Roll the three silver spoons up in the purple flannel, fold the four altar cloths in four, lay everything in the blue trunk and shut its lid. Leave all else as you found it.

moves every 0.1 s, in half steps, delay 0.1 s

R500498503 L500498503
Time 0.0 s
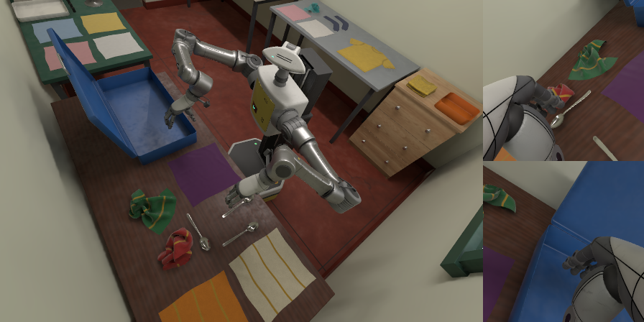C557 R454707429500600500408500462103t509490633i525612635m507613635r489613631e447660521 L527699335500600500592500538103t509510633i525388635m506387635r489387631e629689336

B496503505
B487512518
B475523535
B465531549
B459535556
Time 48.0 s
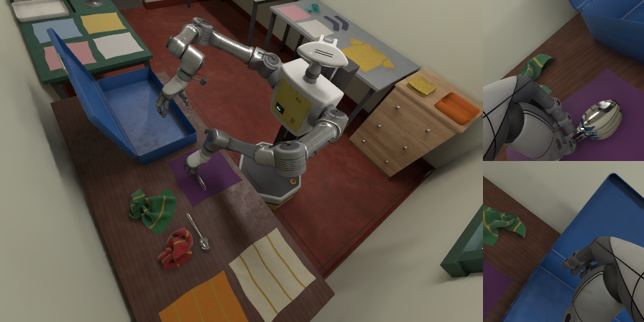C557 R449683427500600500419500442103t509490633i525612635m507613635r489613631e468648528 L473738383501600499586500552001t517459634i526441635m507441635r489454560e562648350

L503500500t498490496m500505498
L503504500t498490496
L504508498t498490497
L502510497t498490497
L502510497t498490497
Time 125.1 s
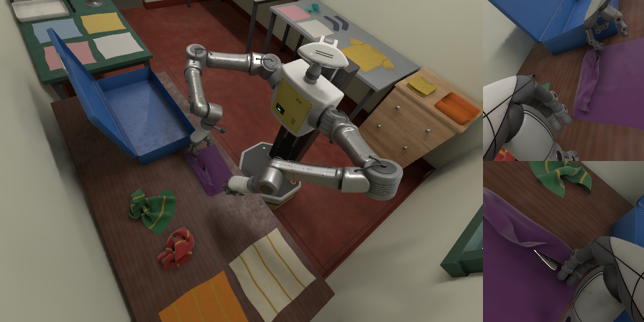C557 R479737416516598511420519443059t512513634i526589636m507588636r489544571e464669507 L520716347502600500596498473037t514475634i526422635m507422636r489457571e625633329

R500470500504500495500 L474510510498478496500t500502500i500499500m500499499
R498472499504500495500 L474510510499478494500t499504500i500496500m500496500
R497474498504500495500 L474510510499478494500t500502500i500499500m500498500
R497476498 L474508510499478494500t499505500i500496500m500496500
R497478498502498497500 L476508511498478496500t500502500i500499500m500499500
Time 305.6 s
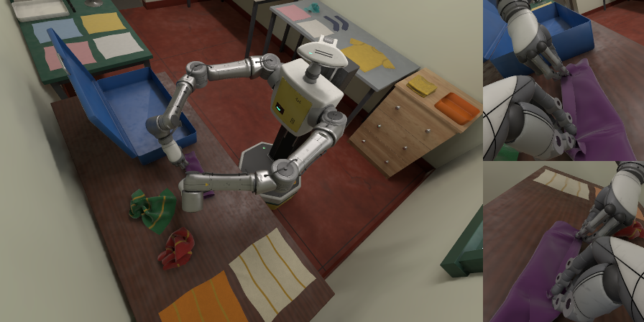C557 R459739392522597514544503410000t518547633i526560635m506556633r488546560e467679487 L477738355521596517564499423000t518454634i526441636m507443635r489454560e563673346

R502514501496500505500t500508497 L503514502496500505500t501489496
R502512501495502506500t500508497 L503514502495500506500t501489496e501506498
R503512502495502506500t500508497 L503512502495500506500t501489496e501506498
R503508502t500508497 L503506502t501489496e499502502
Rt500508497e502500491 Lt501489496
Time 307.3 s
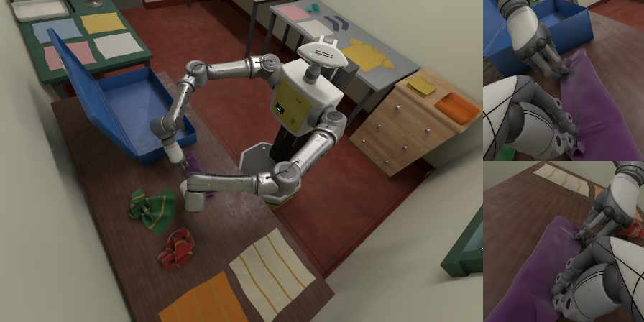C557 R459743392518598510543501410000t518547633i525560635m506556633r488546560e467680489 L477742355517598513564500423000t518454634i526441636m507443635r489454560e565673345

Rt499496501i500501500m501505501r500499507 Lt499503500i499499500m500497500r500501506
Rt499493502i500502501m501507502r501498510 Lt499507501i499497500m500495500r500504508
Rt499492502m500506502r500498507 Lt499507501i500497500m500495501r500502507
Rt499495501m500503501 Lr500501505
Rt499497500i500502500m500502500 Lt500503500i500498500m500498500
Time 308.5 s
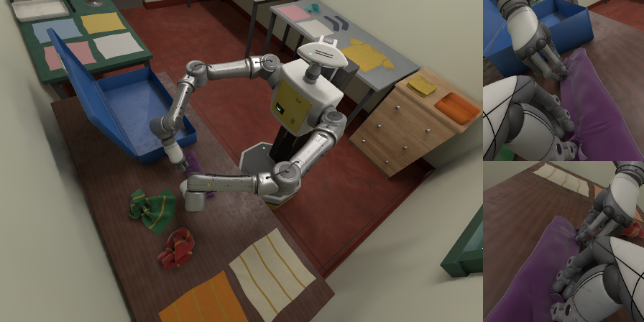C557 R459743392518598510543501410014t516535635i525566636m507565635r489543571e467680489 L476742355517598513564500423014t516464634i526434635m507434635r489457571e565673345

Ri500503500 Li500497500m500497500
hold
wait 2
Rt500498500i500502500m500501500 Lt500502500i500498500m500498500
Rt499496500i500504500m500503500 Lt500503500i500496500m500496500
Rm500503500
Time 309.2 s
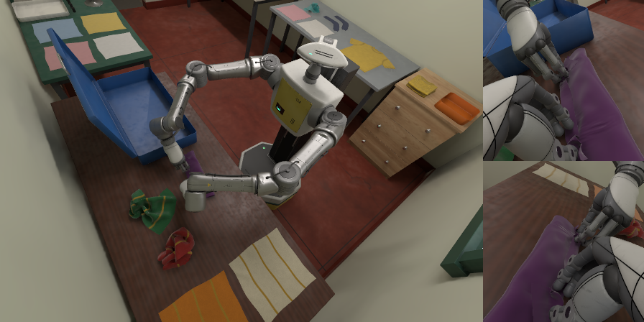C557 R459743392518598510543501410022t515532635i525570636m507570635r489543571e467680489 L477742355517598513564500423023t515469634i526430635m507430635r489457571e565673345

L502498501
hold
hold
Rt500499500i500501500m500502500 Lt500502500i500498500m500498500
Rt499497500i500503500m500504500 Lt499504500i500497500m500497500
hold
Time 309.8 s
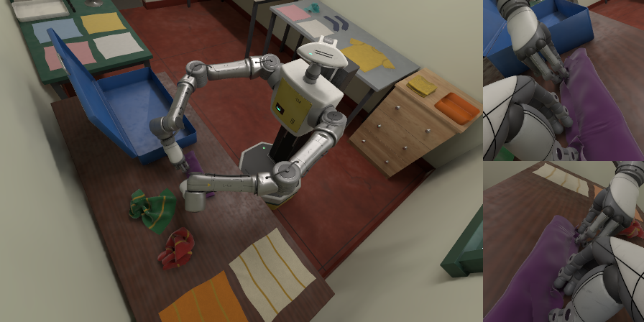C557 R459743392518598510543501410029t515528635i525573636m507573635r489543571e467680489 L476742355517598513564500423029t515472634i526426635m507426635r489457571e565673345

hold
hold
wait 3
R500484497t500499500i500501500m500501500 L501486498t500502500i500498500m500498500
R497472495i500500499m500499500 L498474496t500501500i500499500m500499500
R498466496t499496500i500504500m500503500 L498468499t499504500i500496500m500496500
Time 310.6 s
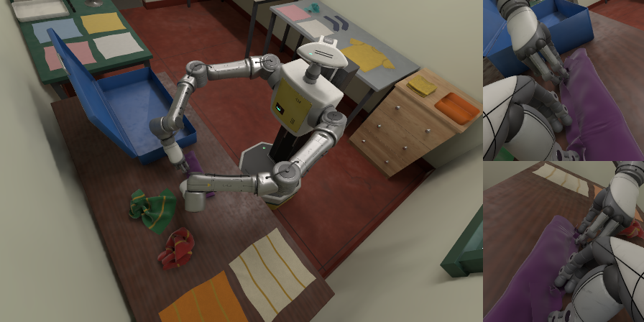C557 R458741391518598510543501410035t514525635i526576636m507577635r489543571e467679488 L476741355517598513564500423036t514476634i526423635m507423636r489457571e564672345

R502468501499498502500t499493499i500507500m500507500 L502470501499502502500t499506500i500493500m500493500
R506466505495496509500t499493499i500508500m500508500 L508468503495508509500t499507500i500493500m500493500
R512464507490494515500 L512466507489514517500
R517466511488494521500 L519464512485518522500
R520470513487494523500 L520468516485518522500
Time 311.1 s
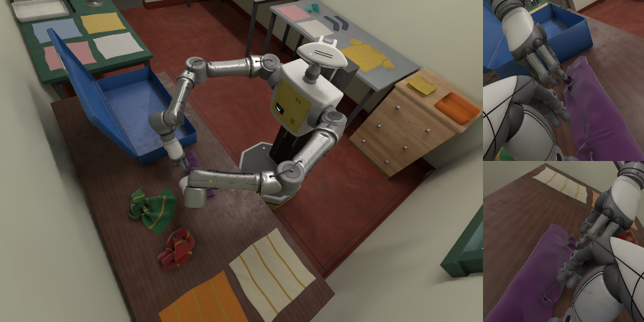C557 R459733391510599506546501411050t513518634i526584635m507584635r489543571e466674494 L477733355509599507558500419051t513483634i526416635m507416636r489457571e570667340

R519480515490494515500e495482532 L520480516489512517500e532482479
R519490515494496508500 L522490515495506509500e521486486
R520496513 L522496515
R522498515 L523498516500502500500
R522498517 L528498517
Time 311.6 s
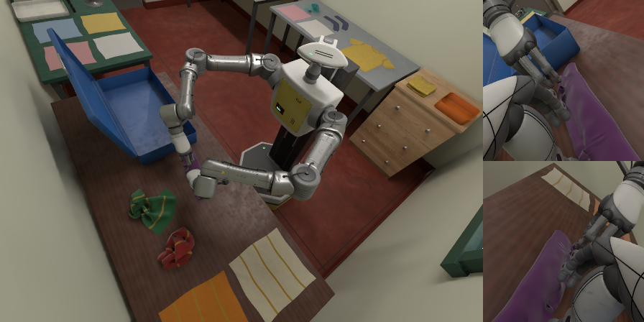C557 R463730395500600500548500412051t513518634i526585635m507585635r489543571e464670502 L481730358500600500551500414051t513483634i526416635m507415636r489457571e578662335

R525498517 L529498518
R526498518 L531498519
R525500520 L530498521
R517500514 L520498513
hold
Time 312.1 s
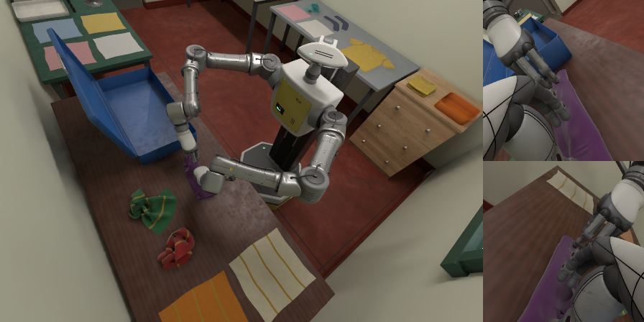C557 R469730399500600500548500412051t513518634i526585635m507585635r489543571e464669507 L488730363500600500551500414051t513483634i526416635m507415636r489457571e584660332

L502500501
L502500501
R503498500500502500500 L504498501500498500500
R504498501503512500500 L506498502500488497500e500484503
R509498502507524498500 L507498501498476493500
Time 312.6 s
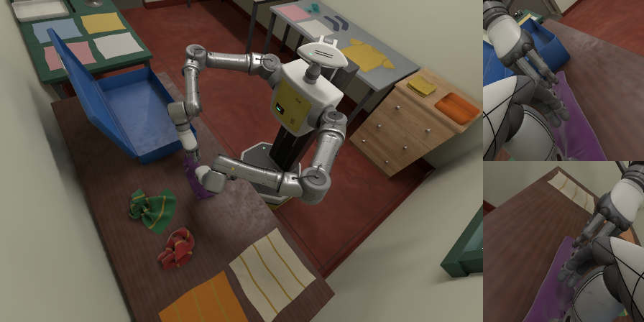C557 R469730399500600500547500412051t513518634i526585635m507585635r489543571e464669507 L489730363500600500552500415051t513483634i526416635m507415636r489457571e584659332

R510498503510532497500 L507498501496470492500
R509500502508532499500e501480496 L507498501496470492500
R509500502508532499500 L509498502496470492500
R510498500508532499500 L509500502497468490500
R509498502508532499500 L509500502496468492500
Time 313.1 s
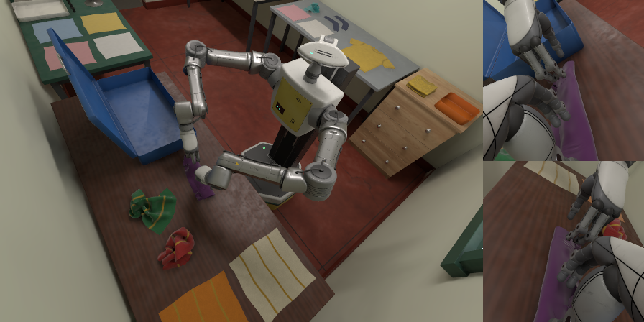C557 R471730400503600508521507402051t513518634i526585635m507585635r489543571e464664507 L491730363508600498573493432051t513483634i526416635m507415636r489457571e586650333

R509500502510530497500 L508500499496470492500
R510500503510530497500 L508498499496470492500
R509500502510532500500 L509498502497470490500
R509500502510532500500 L509500502496470492500
R510500500508532499500e504490482 L509500502496470492500e487468520
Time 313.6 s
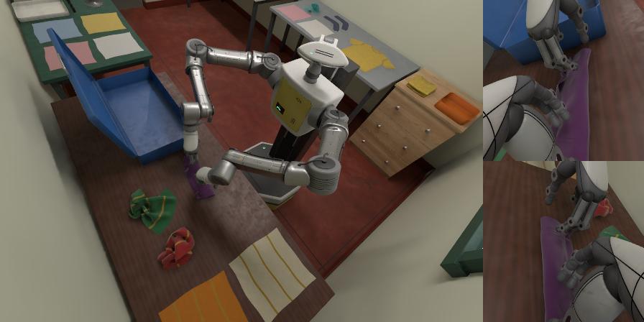C557 R473730400508599515493516402051t513518634i526585635m507585635r489543571e465662505 L493730363517599499588484455051t513483634i526416635m507415636r489457571e586642336

R509500502508530499500 L507500501496470492500e485468522
R509498502508530499500 L507498501496470492500
R510500503510532497500 L508500499497470490500
R509500502510532497500 L510500500497468490500
R509500502510532497500 L508500499496468492500
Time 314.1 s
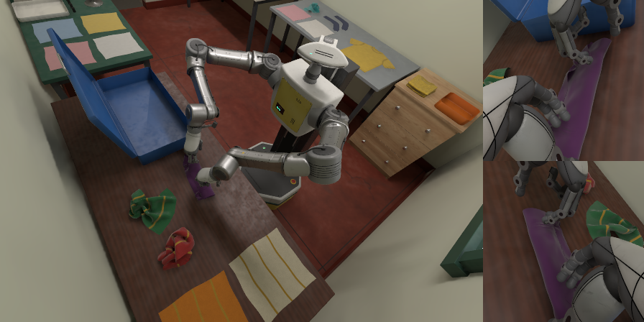C557 R476731401515597520466524409051t513518634i526585635m507585635r489543571e465659501 L495731362525597502595476481051t513483634i526416635m507415636r489457571e583634340

R509498502508530499500 L507500501496470492500e480476525
R509500505510530500500 L509500502496470492500
R508500503510530500500 L509500502495470491500
R509500502510532497500 L508500499496470489500
R509498502510532497500 L508500499497470490500
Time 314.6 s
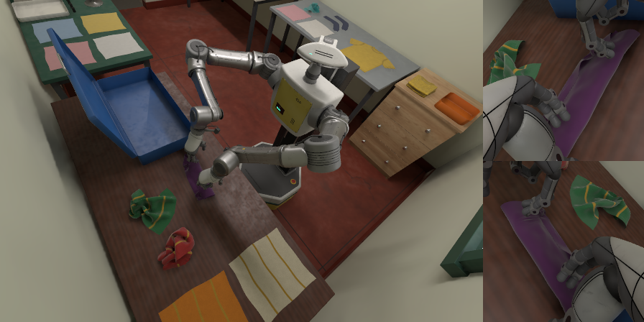C557 R478731401522595523442532425051t513518634i526585635m507585635r489543571e466658496 L497731362531595507594468509051t513483634i526416635m507415636r489457571e579627346

R508500503508530499500 L508500499496470492500
R508500503508528499500e506490477 L508500499496472492500
R508500503506518499500 L507498501497482495500
hold
hold
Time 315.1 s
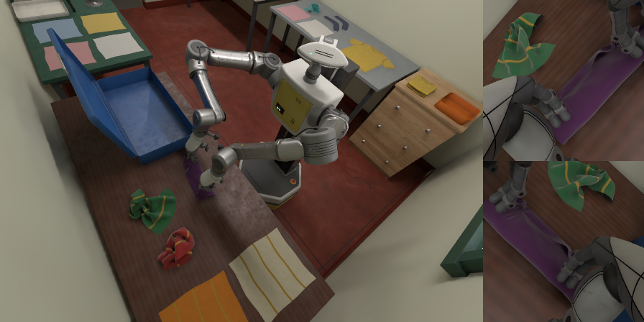C557 R479731402529593523428537442051t513518634i526585635m507585635r489543571e467656492 L498731362535593512588463530051t513483634i526416635m507415636r489457571e577625349

L502500501500500500500
hold
R500506500 L498506499
R498514499 L496514499
R497518498 L494518498
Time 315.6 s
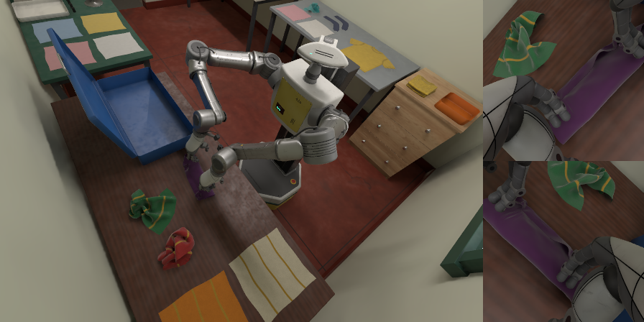C557 R479733401529593523428537442051t513518634i526585635m507585635r489543571e467657492 L498733362535593512588463530051t513483634i526416635m507415636r489457571e576626349

R494514498 L494516498
R494510498 L494512498
R494506498 L492508497500500500500
R491502495 L492504497
R489500494 L492502497
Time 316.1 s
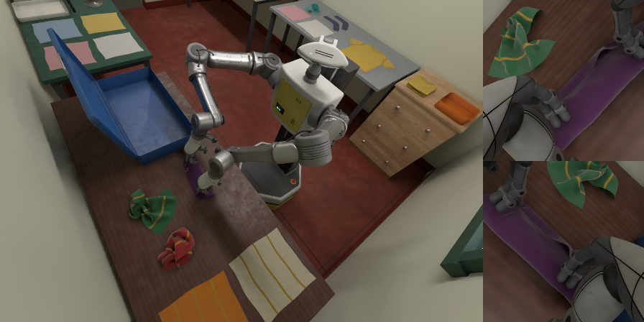C557 R477736400529593523428537442051t513518634i526585635m507585635r489543571e467659491 L496736361536593512588462530051t513483634i526416635m507415636r489457571e574629349

R488500493 L491502495
R486500492500502500500 L491500495
R482498491 L491500495
R482498491 L491502495e486512504
R485500493 L491502495e485512506
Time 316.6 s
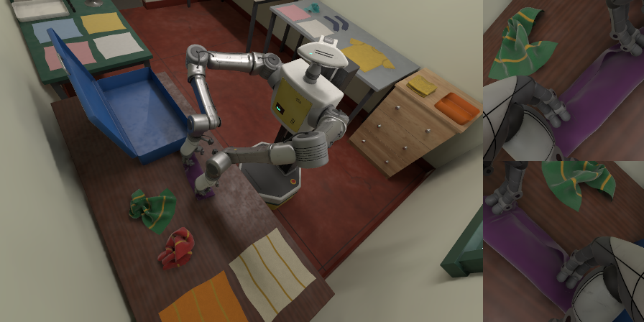C557 R472736398530593523427538442051t513518634i526585635m507585635r489543571e467660489 L493737359536593512588462530051t513483634i526416635m507415636r489457571e572631349

R487502494 L491502495
R487504494 L491504495
R488506493 L492508497
R489508494 L492510497
R488510496 L492508494
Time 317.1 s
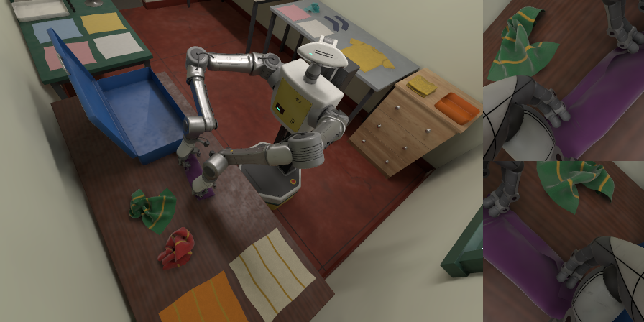C557 R469738396530593523427538442051t513518634i526585635m507585635r489543571e467662488 L490739358536593512588462530051t513483634i526416635m507415636r489457571e570634350

R488510496 L489504494
R487508494 L488504493
R487504494 L486502492
R487502494 L486500492
R485500493 L486498492
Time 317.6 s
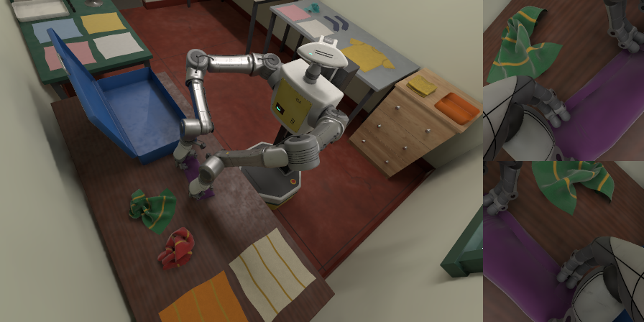C557 R465740394530593523427538442051t513518634i526585635m507585635r489543571e468664486 L486740355536593512588462530051t513483634i526416635m507415636r489457571e568637350

R485500493 L486498492
R485498493 L483498492
R485498493 L483498492
R483498492 L483500492
R485500490 L485500490
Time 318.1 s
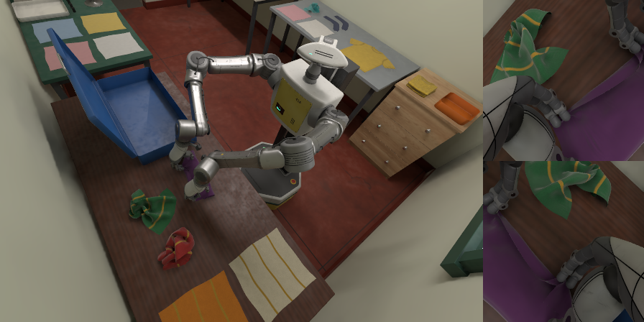C557 R460740392530593523427538442051t513518634i526585635m507585635r489543571e468665484 L482740353536593512588462530051t513483634i526416635m507415636r489457571e565641351

R486498492e505500484 L485498490
R486498492 L486498492
R485496493 L487498494
R487498494 L488498493
R489498494 L489498494
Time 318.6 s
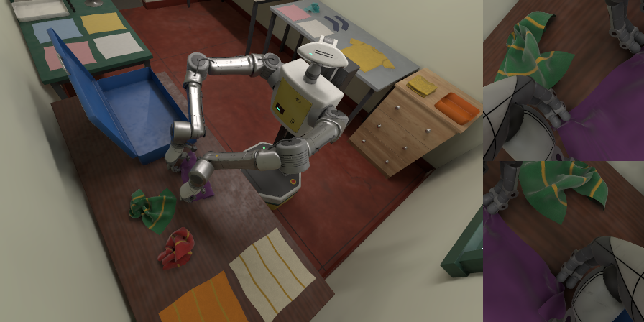C557 R456740390530593523427538442051t513518634i526585635m507585635r489543571e469665481 L477740350536593512588462530051t513483634i526416635m507415636r489457571e563645351

R491498495 L491498495e485516509
R492496497 L491494495e487512510
R492490497 L492490497
R495484496 L495484496
R497480498 L497482498
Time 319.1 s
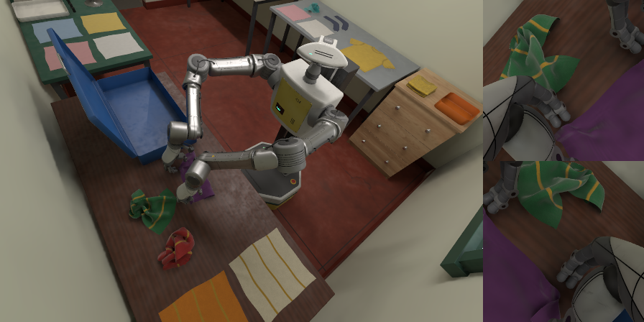C557 R453739388530593523427538442051t513518634i526585635m507585635r489543571e470665480 L475739349536593512588462530051t513483634i526416635m507415636r489457571e561646353

R497478498 L497476498
R494476498 L497476498
L498484499
hold
hold
